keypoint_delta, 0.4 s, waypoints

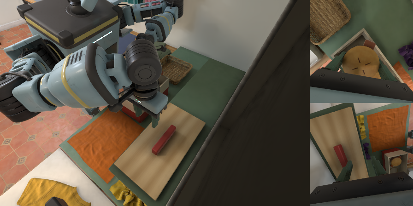R -21 403 267, 1 100 1, -79 0 61, 54. L 3 607 729, 22 97 1, 4 0 -100, 89. Base. Camera 817, 1 78 63, 100 -1 0

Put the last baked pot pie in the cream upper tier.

R553508460500500501500499501 L494531498498500504499500495 B500500500
